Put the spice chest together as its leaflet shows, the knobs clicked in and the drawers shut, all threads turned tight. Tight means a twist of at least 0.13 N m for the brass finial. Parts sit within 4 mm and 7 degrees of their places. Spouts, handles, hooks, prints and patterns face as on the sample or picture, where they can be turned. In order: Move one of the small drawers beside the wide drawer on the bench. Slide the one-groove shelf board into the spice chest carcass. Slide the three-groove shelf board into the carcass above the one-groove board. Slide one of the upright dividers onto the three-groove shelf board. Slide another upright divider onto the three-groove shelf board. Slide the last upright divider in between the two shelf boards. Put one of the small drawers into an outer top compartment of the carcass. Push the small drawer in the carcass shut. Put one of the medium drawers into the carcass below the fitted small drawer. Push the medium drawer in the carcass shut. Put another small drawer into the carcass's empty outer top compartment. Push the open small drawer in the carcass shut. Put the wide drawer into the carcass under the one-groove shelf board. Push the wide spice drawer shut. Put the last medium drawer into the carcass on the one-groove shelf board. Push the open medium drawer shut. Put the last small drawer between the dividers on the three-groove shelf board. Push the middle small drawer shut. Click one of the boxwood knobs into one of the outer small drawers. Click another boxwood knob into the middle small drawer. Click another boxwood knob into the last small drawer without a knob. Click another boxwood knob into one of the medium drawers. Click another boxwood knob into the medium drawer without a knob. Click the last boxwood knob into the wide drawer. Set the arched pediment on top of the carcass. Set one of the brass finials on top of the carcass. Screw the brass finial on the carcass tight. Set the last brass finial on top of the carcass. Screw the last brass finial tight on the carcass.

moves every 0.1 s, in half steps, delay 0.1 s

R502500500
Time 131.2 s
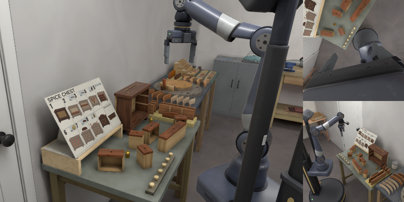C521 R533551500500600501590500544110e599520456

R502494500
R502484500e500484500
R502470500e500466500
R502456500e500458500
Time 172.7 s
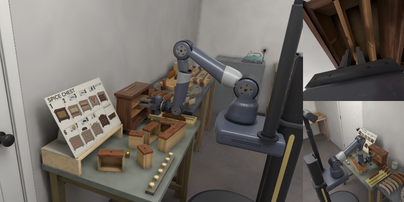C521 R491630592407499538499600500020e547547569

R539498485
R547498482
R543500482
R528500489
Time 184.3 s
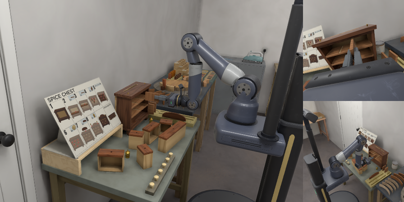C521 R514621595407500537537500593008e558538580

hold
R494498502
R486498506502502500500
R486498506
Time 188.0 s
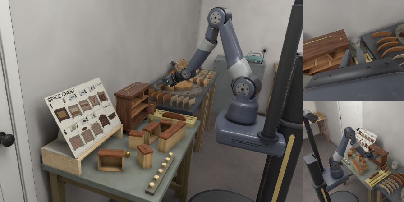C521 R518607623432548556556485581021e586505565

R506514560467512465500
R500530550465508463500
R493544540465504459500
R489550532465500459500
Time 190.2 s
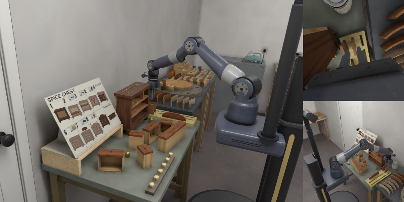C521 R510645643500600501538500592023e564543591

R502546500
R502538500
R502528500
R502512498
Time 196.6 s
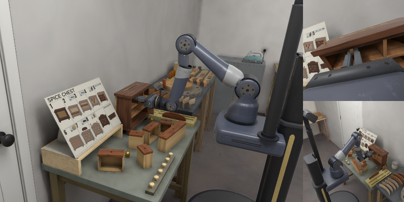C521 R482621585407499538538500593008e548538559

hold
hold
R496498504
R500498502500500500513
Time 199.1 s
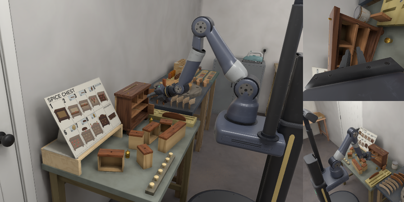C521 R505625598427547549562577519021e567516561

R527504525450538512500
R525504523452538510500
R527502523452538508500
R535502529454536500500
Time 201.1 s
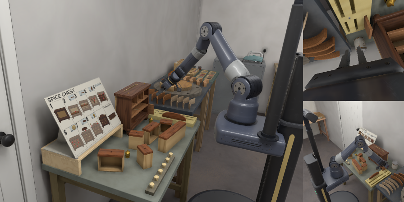C521 R520636648440577524463500407024e584523591

hold
hold
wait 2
R500498496
hold
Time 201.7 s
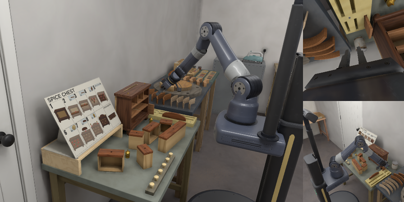C521 R520636648440577524463501407024e584523591

hold
hold
B499505500
B496517498
B492532496
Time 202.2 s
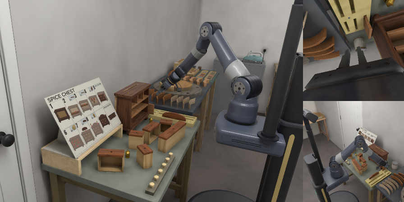C521 R519636647440577524464501407024e584523590

R502496494 B490541494
B490541494
B492533496
B496518498
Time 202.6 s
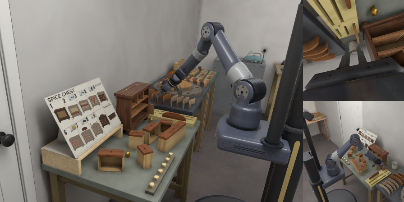C521 R519635632441577525462501407024e582523575

hold
hold
hold
hold
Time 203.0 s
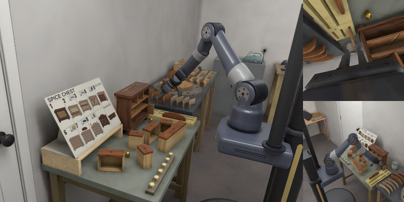C521 R519636628441577525462501408024e582523571

hold
hold
hold
R480498509
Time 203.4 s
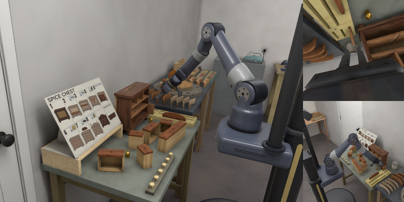C521 R519636629441577525462501408024e582523571

R457498518
R441504522
R439512524
R459520515
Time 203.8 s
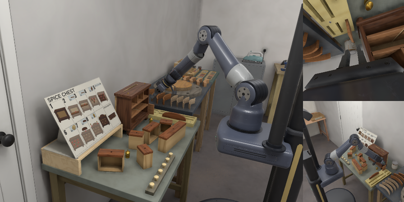C521 R509636632441577525462501408024e578527572

R482522507
R498516502
R502508500
hold
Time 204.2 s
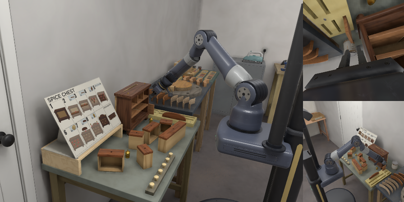C521 R505640634441577525462501408024e574533574

R502502498
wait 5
R502498500
hold
R502498500
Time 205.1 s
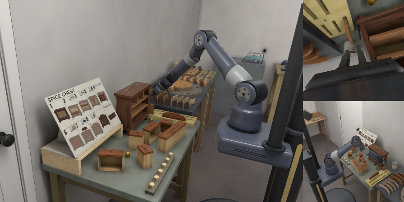C521 R505641634441577525462501408024e574533574

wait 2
R502520500
R500540500500500502497
R500550500
R502546500
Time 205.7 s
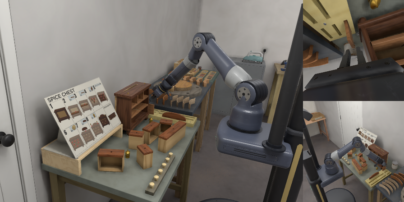C521 R505647635440576525462500408021e573536576

R502536500
R500526500
R500514498
hold
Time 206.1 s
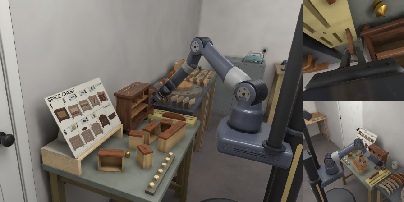C521 R505655635440576525462500408021e571542579

hold
R502498498500500500479
hold
hold
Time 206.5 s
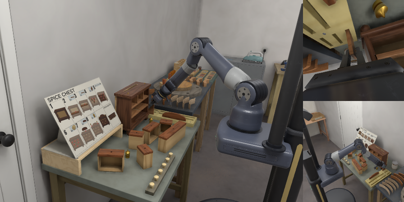C521 R505655634440576525462500408019e571543579

R502498500
hold
hold
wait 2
R502474498
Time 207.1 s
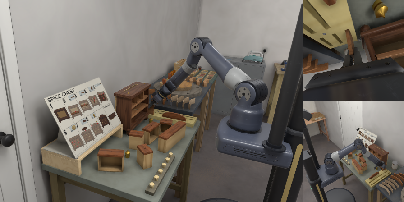C521 R505655635440576525462500408008e571543579

R504450498
R512446492506490494500
R521456483510478488500
R533474475517464481500
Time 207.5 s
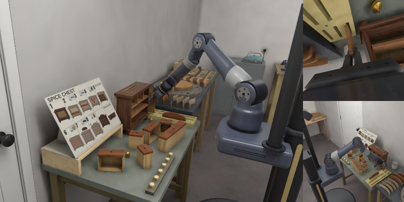C521 R506647634441577525464503407008e573537576

R541492471523452475500
R541500469525446473500
R537500471525446473500
R535500473527444473500
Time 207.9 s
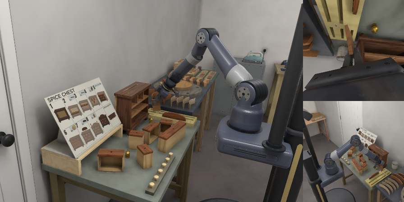C521 R514644628448584518504523403008e576530574

R531498473527442473500
R527498475527444475500
R525496477527444475500
R525496473527444475500
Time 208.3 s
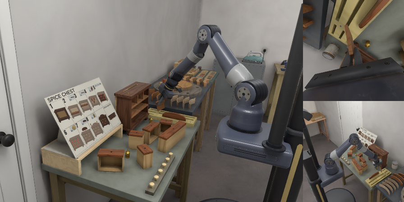C521 R521644622458589516549537421008e577526571

R523494473527444475500
R521492471527444477500
R513486468531446481500
R497480460538452489500
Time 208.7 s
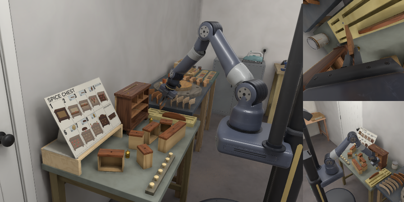C521 R525643616467592520583539459008e577522566

R480474455540460499500
R480482455532474505500
R489494464522490505500
R489496466518494509500
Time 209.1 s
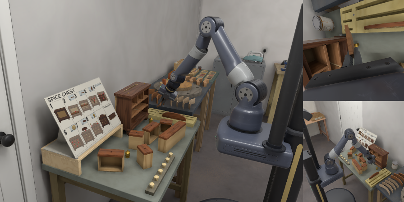C521 R522639607461585535589544492008e576516557

R487496462516494509500
R489498460516490509500
R490502454526474505500
R490506450536458499500
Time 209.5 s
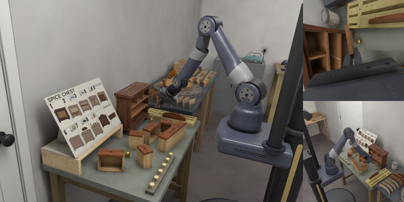C521 R519639599453577543586550505008e573515553

R490506456538450491500
R493504470536446487500
R495504476533444485500
R497506476535444485500
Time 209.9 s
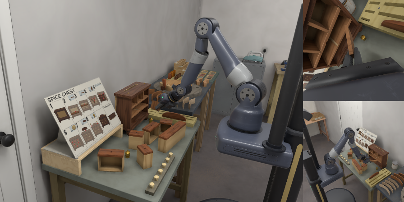C521 R517640591442569543581539545008e569517552

R497504476536444487500
R495504478534446489500
R489504484532450491500
R484502489528456491500
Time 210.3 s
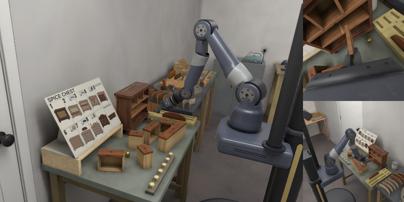C521 R516641586433565535556514581008e569520554

R478500499516474495500
R476500507
R482500507
R492498502500500500500
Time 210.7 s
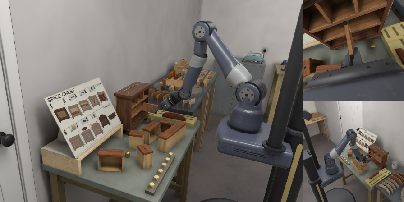C521 R511642585428564529538501593008e568522556

R496498502
hold
hold
R500498500
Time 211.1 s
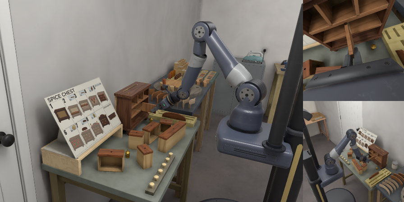C521 R510641585428564529538501593008e567522556

R494498502502500500500
R486498504
R484498505
R486498504
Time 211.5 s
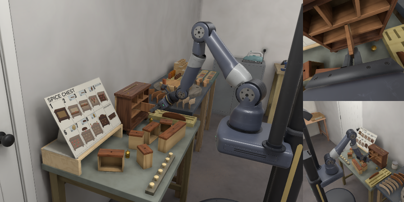C521 R508641586428563529538500593008e567522556

R488498504
R484498509
R484498509
hold
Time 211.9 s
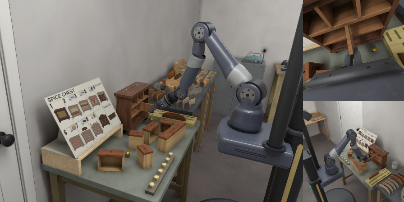C521 R507641586428563529538500593008e566523556

hold
R496498502
R506498500
R508498498
hold
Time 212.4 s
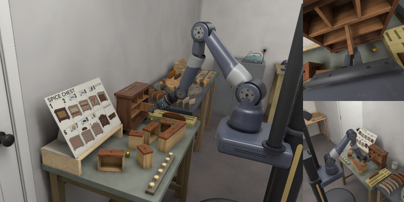C521 R507641586428563529538500593008e566522555

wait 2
R502500500
R500502500
R496500502
R492498504
